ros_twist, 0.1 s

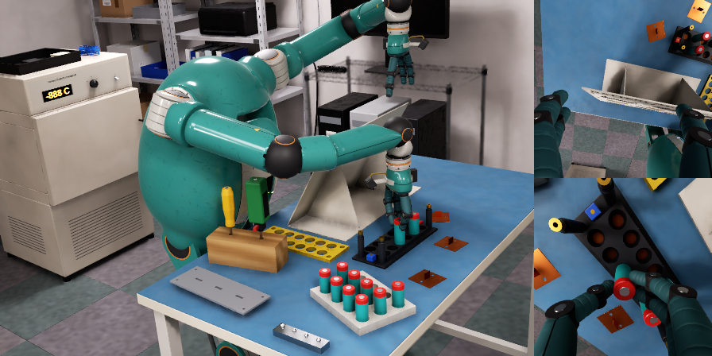R 521 -6 77, 0 2 -100, -69 72 2, 16, tips 0 -17 145, 12 15 146, -12 16 147. L 400 330 333, 0 0 -100, 0 -100 0, 126, tips 0 75 145, 12 -74 147, -12 -74 147. Base. Camera 1053 -1454 793, -50 79 -35, 86 50 -8

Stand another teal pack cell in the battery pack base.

right_twist: {linear: {x: 0.001, y: -0.002, z: -0.004}, angular: {x: 0.00, y: 0.00, z: 0.00}}
right_gripper: {position: 0.002}
right_thumb: {thumb_x: 0.000, thumb_y: 0.000, thumb_z: 0.000}
right_index: {index_x: 0.000, index_y: 0.000, index_z: 0.000}
right_middle: {middle_x: 0.000, middle_y: 0.000, middle_z: 0.000}
left_twist: {linear: {x: 0.000, y: 0.000, z: 0.000}, angular: {x: 0.00, y: 0.00, z: 0.00}}
left_gripper: {position: 0.126}
left_thumb: {thumb_x: 0.000, thumb_y: 0.000, thumb_z: 0.000}
left_index: {index_x: 0.000, index_y: 0.000, index_z: 0.000}
left_middle: {middle_x: 0.000, middle_y: 0.000, middle_z: 0.000}
cmd_vel: {linear: {x: 0.000, y: 0.000}, angular: {z: 0.00}}
